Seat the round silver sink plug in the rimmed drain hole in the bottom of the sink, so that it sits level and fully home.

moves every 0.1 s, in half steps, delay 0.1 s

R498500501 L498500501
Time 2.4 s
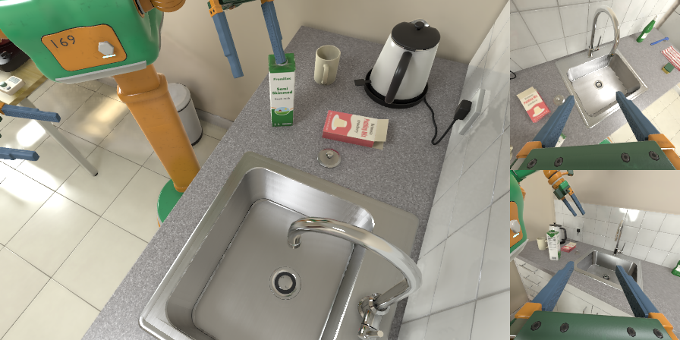C558 R394606334598519493494497400080e320618379 L493591352523576440421478443080e489564435

L505508503500496500500
L514520504502490501500
L525538505504482501500
L538558508509474502500
L547570509509468502500
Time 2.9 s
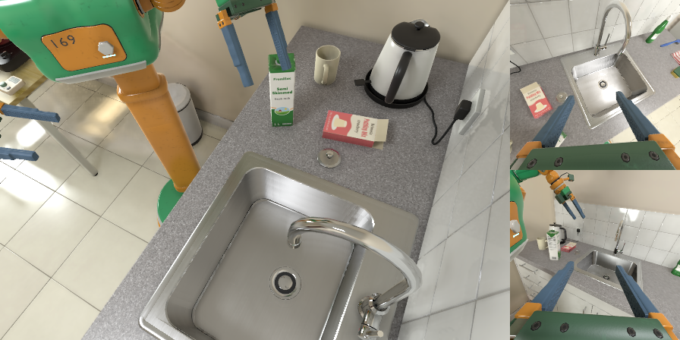C558 R393606334598519493494497400080e320618379 L497597353528578444427479435080e489563435

L551576510511464501497
L550574512511464503500
L550574512511464503495
L550574512509464502500
L548576513509464502496
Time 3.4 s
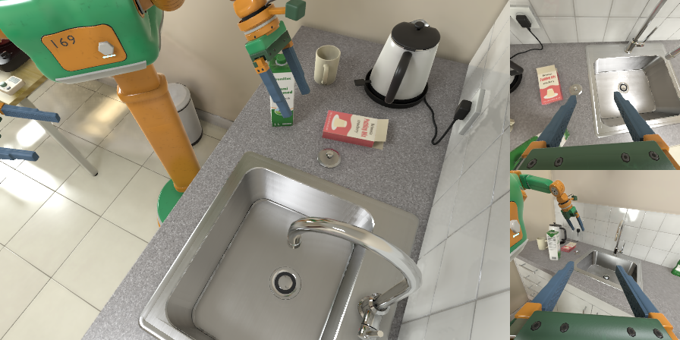C558 R394606334598519493494497400080e320618379 L511618355540584464453485413072e493563428

L546576513511464501500
L545576512511464501496
L543578512511464501500
L539576513511464501496
R499500502 L535578512509464502500
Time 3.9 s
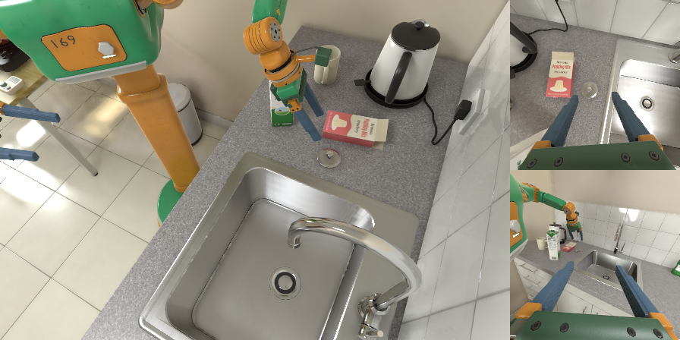C558 R394606333598519493494497400080e320618380 L523639358547587487484494401060e500573416

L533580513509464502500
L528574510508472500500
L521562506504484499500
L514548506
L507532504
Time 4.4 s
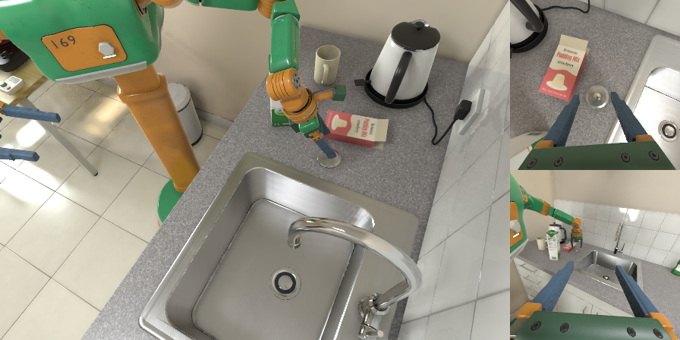C558 R394606333598519493494497400080e320618380 L531659360547588504508501400060e501588406

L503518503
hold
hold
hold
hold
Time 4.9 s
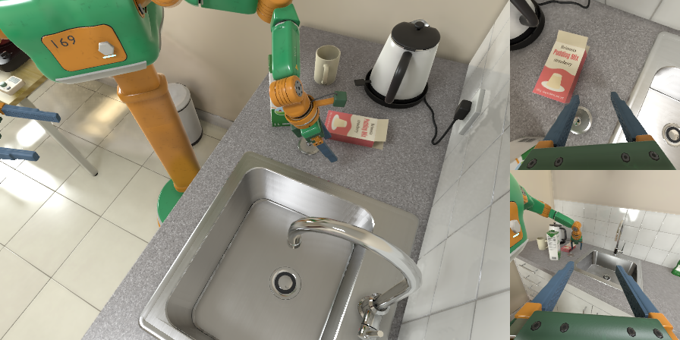C558 R394606334598519493494497400080e320618380 L532662360547588504508500400060e500590405

hold
L498498501
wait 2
L497498503500498500497
L490498509500490500500
L482498516500482500500
L473498523500474500500
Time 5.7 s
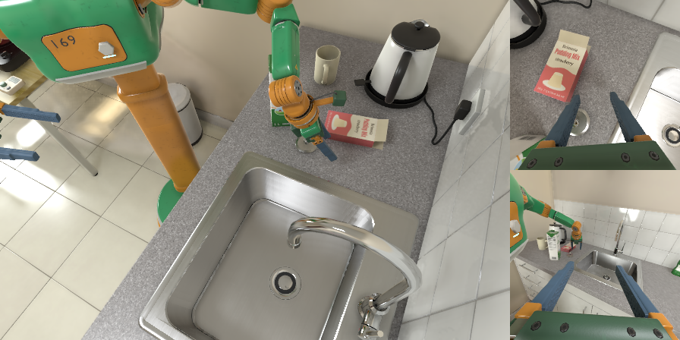C558 R394606334598519493494497400080e320618380 L532662361547588505511500401057e500590405

L470498526500468500495
L469498528500466500500
L469498528500468500497
L469500528500468500500
L470502526500468500500
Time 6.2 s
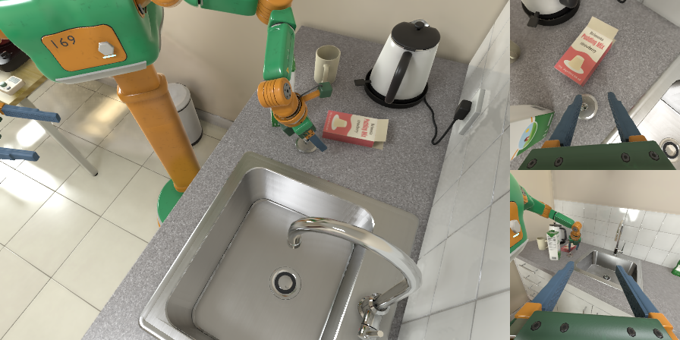C558 R394606334598519493494497400080e320618380 L524661367544588518538500408049e500591405

L477504520500474500500
L484506515501482502500
L492504509501490502500
L497502503
hold
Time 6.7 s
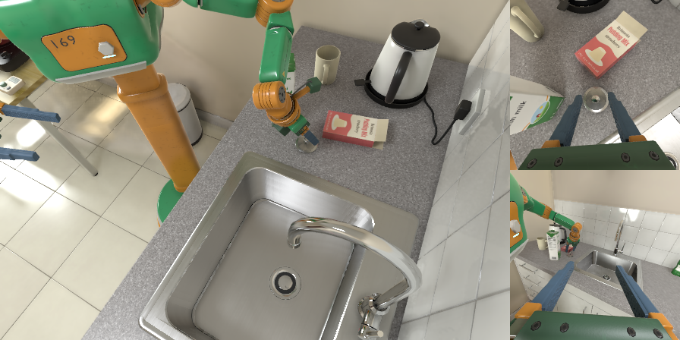C558 R394606334598519493494497400080e320618380 L519663372538588526557500418049e500592404

hold
L499500502500500500495
L499504502
L500508500499500498493
L500510500
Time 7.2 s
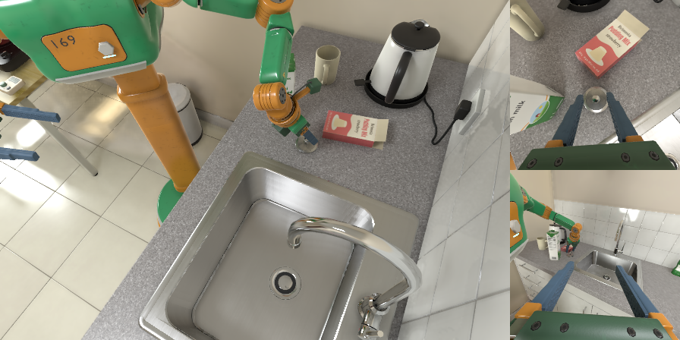C558 R394606334598519493494497400080e320618380 L519663372538588527557500418039e500592404

L498510501500500500495
L499510502
L499510502
L499510502
L498510501
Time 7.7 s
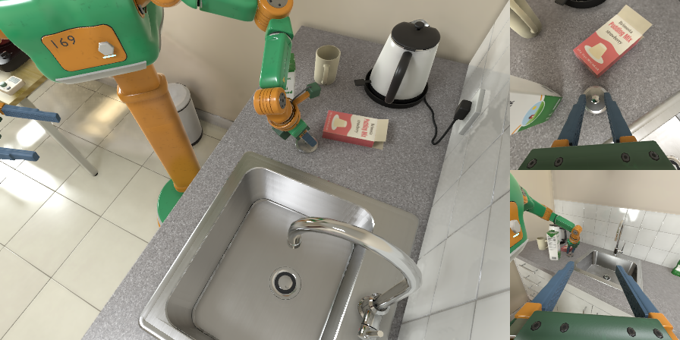C558 R394606334598519493494497400080e320618380 L519666372538588527557500418034e499594403

L498510501
L498508501499500498500
L499508502
L499510502
L498510501
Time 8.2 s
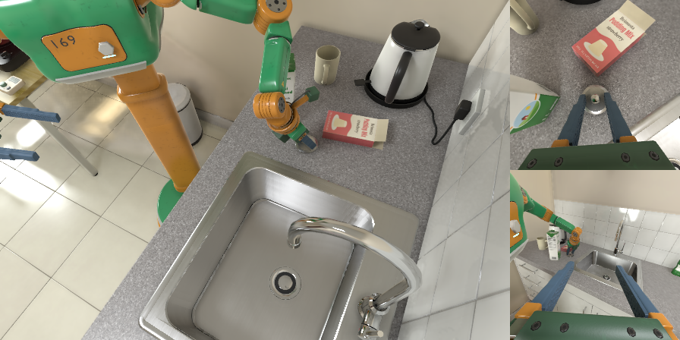C558 R394606334598519493494497400080e320618380 L519669372539588527557500418034e499595403

L498500501
hold
hold
hold
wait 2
L501498502500500500493
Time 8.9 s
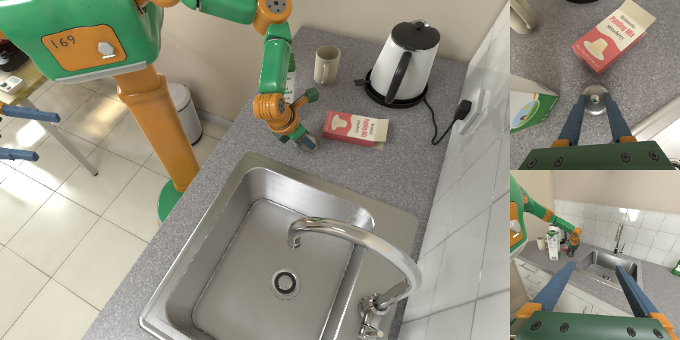C558 R394606334598519493494497400080e320618379 L519670372539588527557500418034e499596402

L501496502
L498494501
L498494501
hold
hold
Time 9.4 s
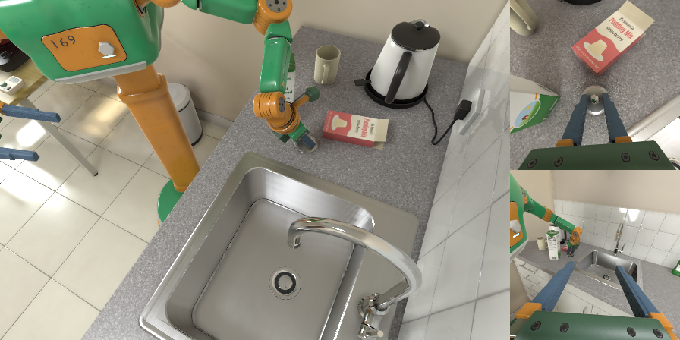C558 R394606334598519493494497400080e320618380 L519669372539588527557500418027e499595402

L499500502500500500473
hold
hold
hold
L498498501
L498486501
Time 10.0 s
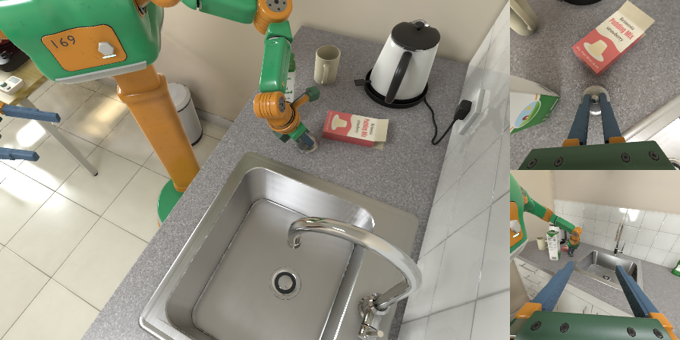C558 R394606334598519493494497400080e320618380 L519669372539588527557500418017e499595402

L497472497500502500500
L494460487500512500500
L488456474500524500500
L485462463500532500500
L482474455500536500500
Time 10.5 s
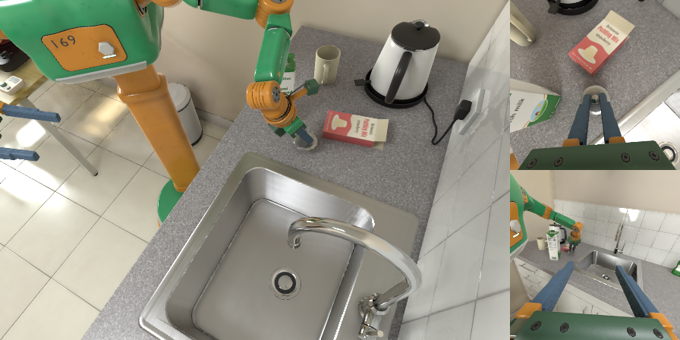C558 R394606334598519493494497400080e320618380 L518660367542588522546500411017e500592403

L479482450500536500500
L476486447500536500500
L478488448500534500500
L478486448500536500500
L476486449500536500500
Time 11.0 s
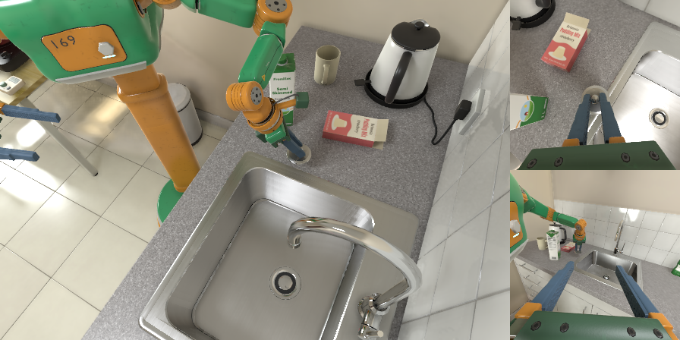C558 R394606333598519493494497400080e320618380 L512655353547588507514501401017e499595398

L476488449498534501500
L478488446498536501500
L478486446500536500500
L476486449500536500500
L476486447498536501500
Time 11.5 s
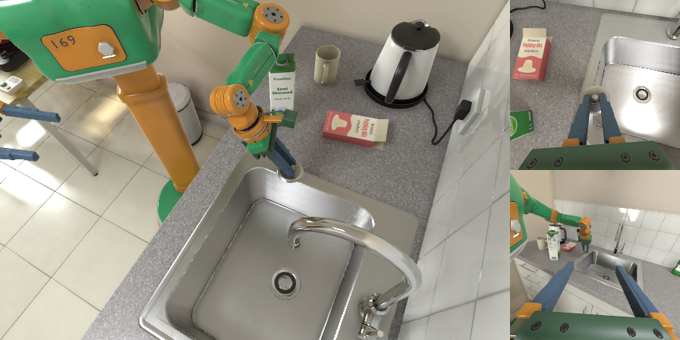C558 R394606334598519493494497400080e320618380 L506651338547588492481501402017e497597392

L476486447499534502500
L474486449501534502500
L474486449498536501500
L474486449498536501500
L474486449498536501500
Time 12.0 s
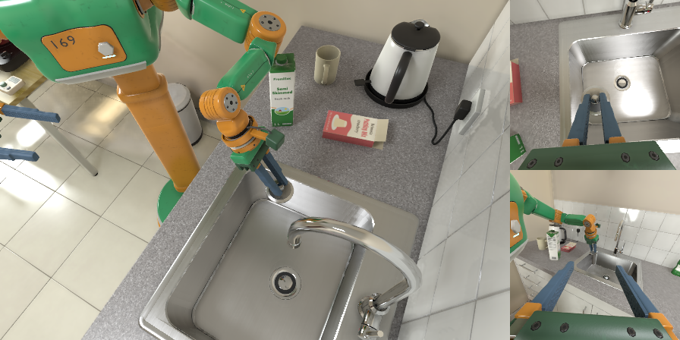C558 R394606333598519493494497400080e320618380 L499648324540588477449500414017e495597386

L474488449498536501500
L474486449498536501500
L474486447500534500500
L473486443500528500500
L470484442498520501500
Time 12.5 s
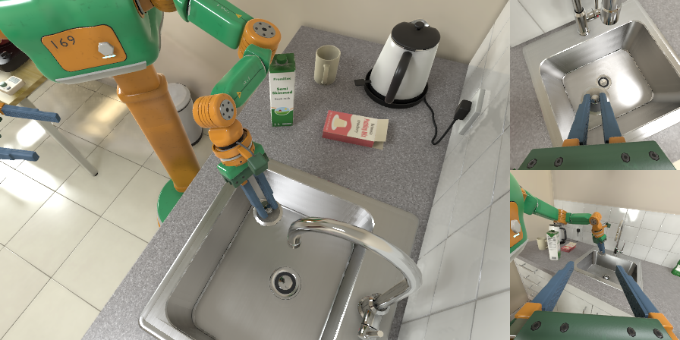C558 R394606334598519493494497400080e320618380 L492644309531589466424501435017e492597379

L471484446498510501500
L475486451
L483488465
L489492478
L495496491
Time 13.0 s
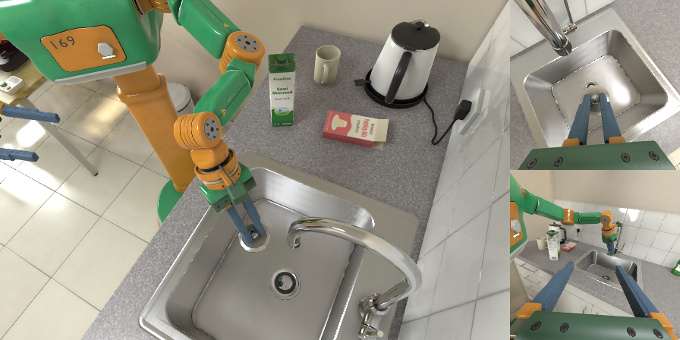C558 R393606333598519493494497400080e320618380 L486641296528589463420500440017e484595367

hold
hold
hold
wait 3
L501500504
hold
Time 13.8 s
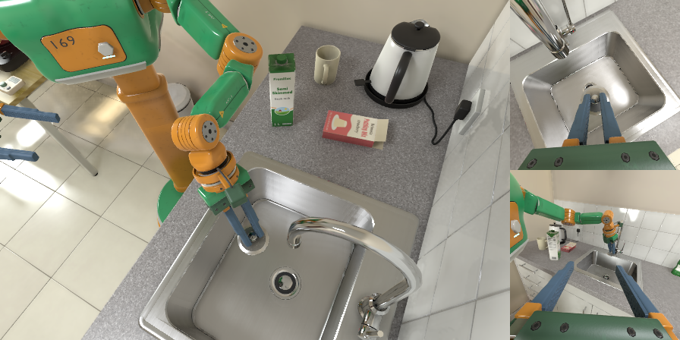C558 R393606333598519493494497400080e320618380 L486640295528589463420500440017e483595366

hold
hold
R499502502 L499502502
R499510502e499510498 L499508502e500508500
R501520502e499520496 L499518502e502518499
R501528502e499530496 L501528502e500530500
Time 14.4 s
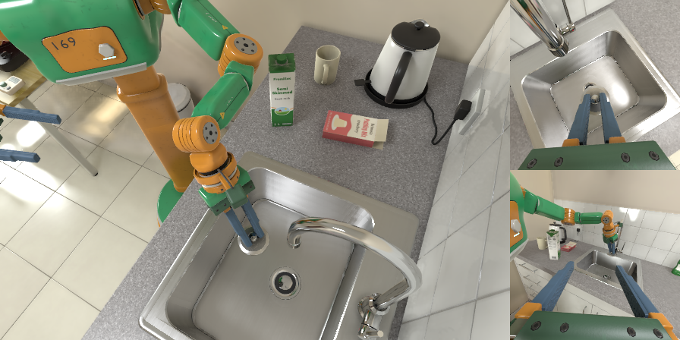C558 R393608334598519493494497400080e320619380 L486642295528588463420500440017e483595366

R499538502e501538498 L501538502e500538500
R499548502e502544501 L501548502e500546500
R501554502e503546503 L501554502e498548501
R501548502e502544501 L499548502e498546501
R499542502e499540498 L499540502e500542500
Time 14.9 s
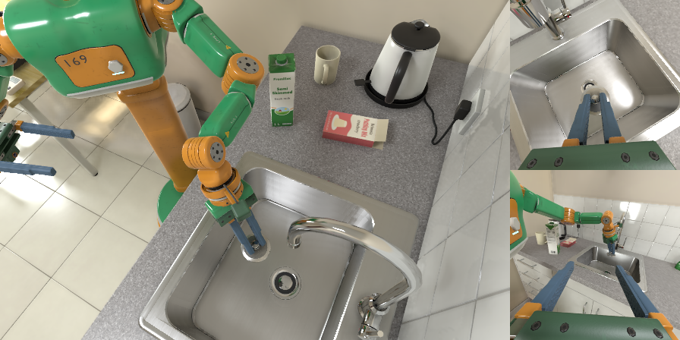C558 R394620333598519493494497400080e320630381 L486655295528589463420500440017e483606366

R499540502e499540498 L499538502e500540500
R499538502e499540498 L499536502e500540500
R499540502e499540498 L501538502e500540500
R501542504e499542498 L501542502e500542500
R501540504e499542496 L501540502e500542500
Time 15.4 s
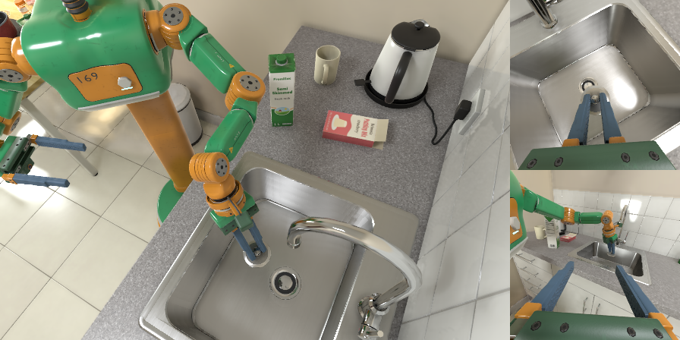C558 R393631333598519493494497400080e320641381 L486666295528589463420500440017e483617367

R499540502e499542496 L499538502e500542500
R499546502e500544500 L499544502e498546501
R501542502e499542498 L501542502e498544499
R501540502e499540496 L501540502e500540500
R499542502e501542498 L499540502e500540500
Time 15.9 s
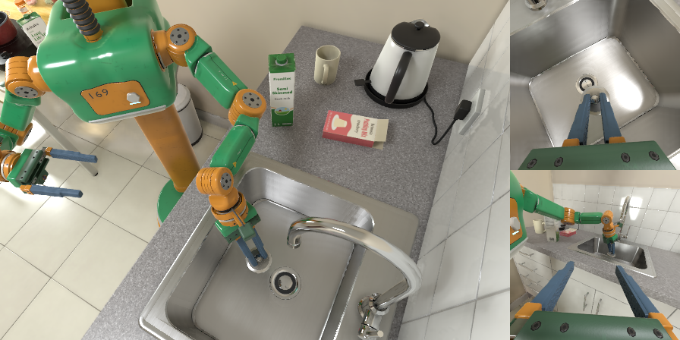C558 R394643334598519493494497400080e320653381 L486677295528589463420500440017e483629367

R499542502e501542498 L499540502e500542500
R499542502e499542498 L499542502e498544499
R501542502e499542498 L501542502e498544499
R501540502e499540496 L501540502e499542498
R501538502e499540496 L498536501e500540500
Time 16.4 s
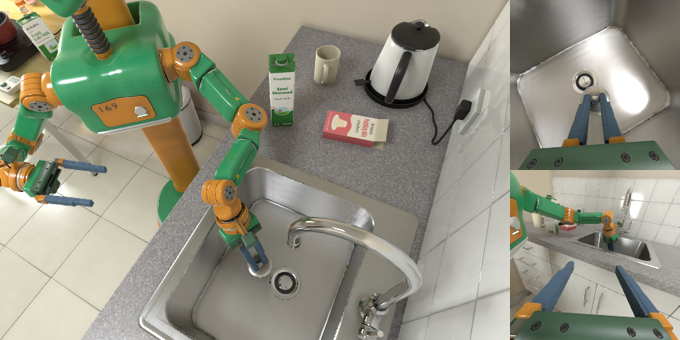C558 R394654334598519493494497400080e320664381 L486689295528589463420500440017e483641367

R499534502e498540494 L499532502e499538498
R499524502e498532492 L501524502e501532498
R499514502e498518494 L501514502e500518500
hold
hold
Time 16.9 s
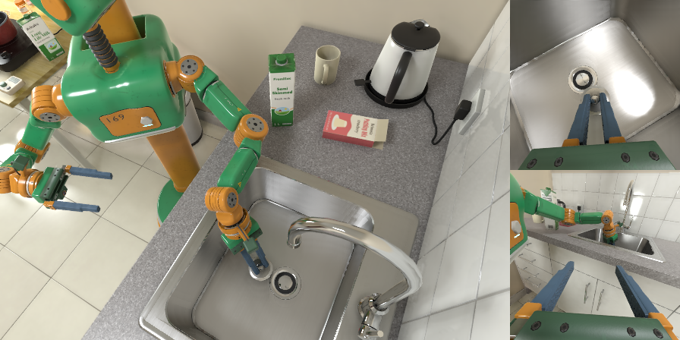C558 R393661334598519493494497400080e320673380 L486696295528589463420500440017e483649366

L511502497
L526504490
L547508482
L563514475498502499500
L556528477
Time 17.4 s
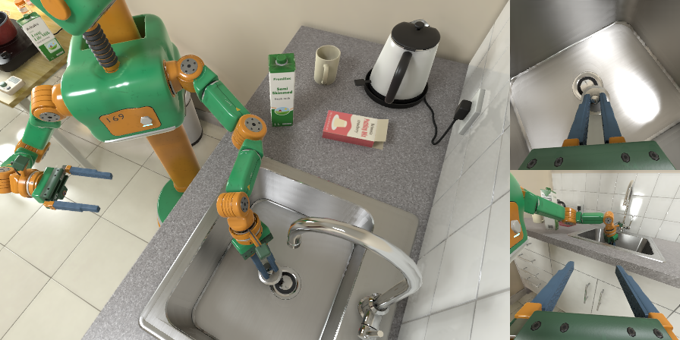C558 R393661334598519493494497400080e320673380 L494697292528589463420500440017e483648365

R501500502 L542540485
L523536493
L508526498
L501512502
hold
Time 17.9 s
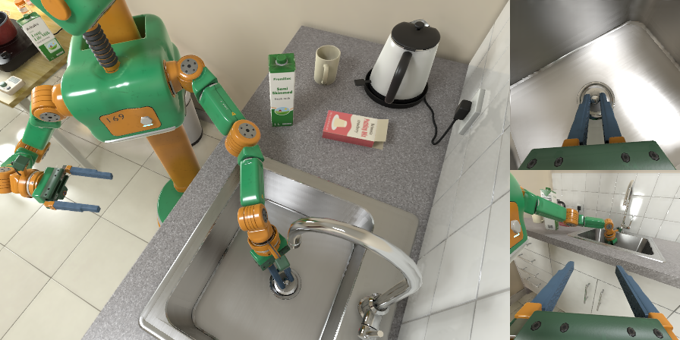C558 R394661334598519493494497400080e320673380 L501705288528588462420500440017e479649362

L499500502
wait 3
L499502502
L499506502
L499510502
L501512502
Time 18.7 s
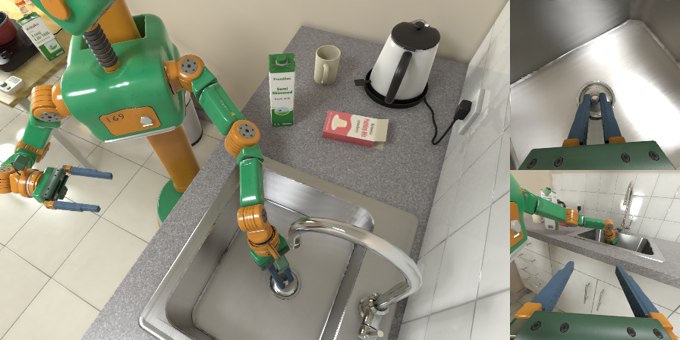C558 R393661334598519493494497400080e320673380 L501706288528588462420500440017e478650362

L501516502
L501502502
hold
hold
L501502502500500500500
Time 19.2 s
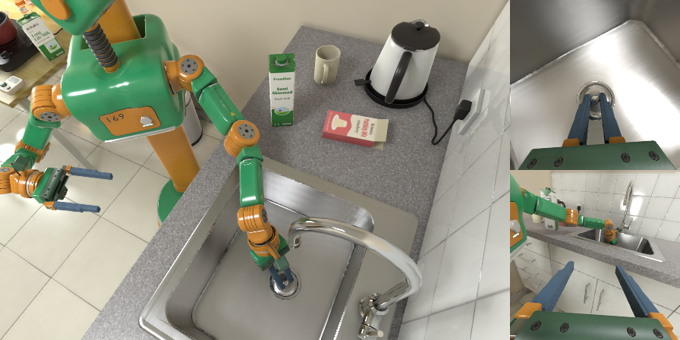C558 R393661333598519493494497400080e320673379 L501706288528588462420500440017e478650362

hold
hold
L499502504500500500519
hold
hold
hold
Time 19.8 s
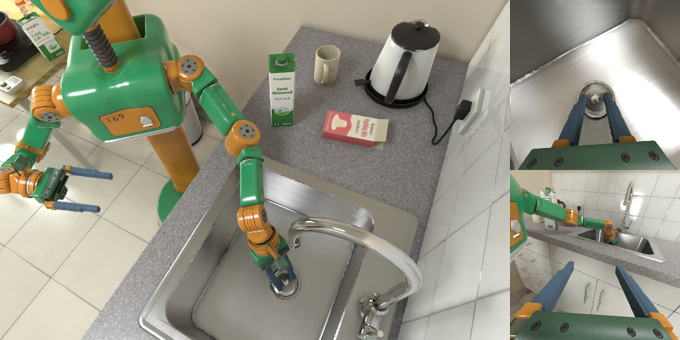C558 R394661333598519493494497400080e320673380 L501706288528588462420500441036e478650362

L499494502500500500503
L501484502
L499468502500500500508
L494450508
L488434516502500501511
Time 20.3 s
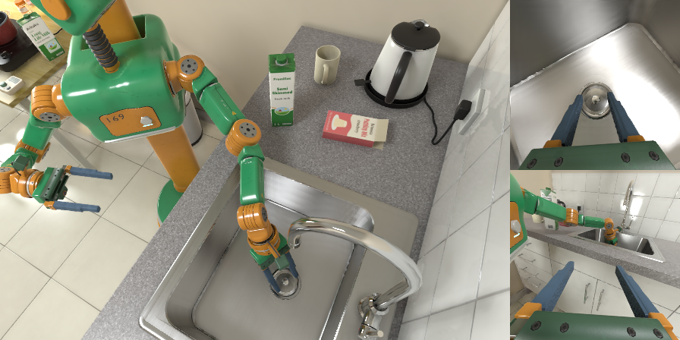C558 R394661334598519493494497400080e320673380 L501703288528588462420500441047e479649362

L479424529506500505500
L472426538506500505509
L469436543506500505500
L472448538506498505503
L481466527505498503500
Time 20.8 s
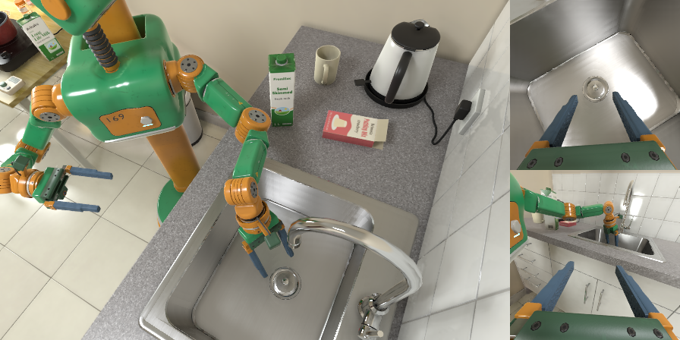C558 R394661334598519493494497400080e320673380 L496684296526590465419500441067e486643367

L488480516
L495492510502500501500
L499498504
hold
hold
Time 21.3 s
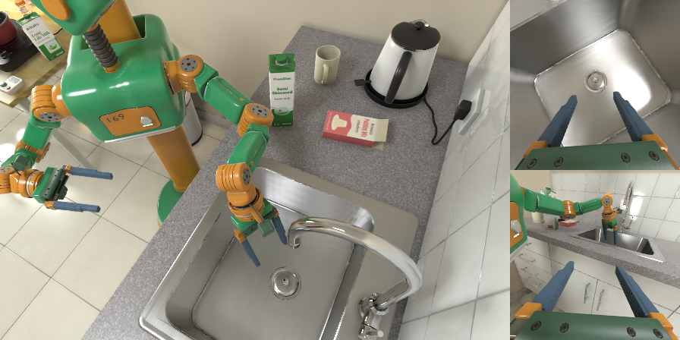C558 R394661334598519493494497400080e320673380 L493679300525591467420500440070e487641367

hold
hold
hold
hold
hold
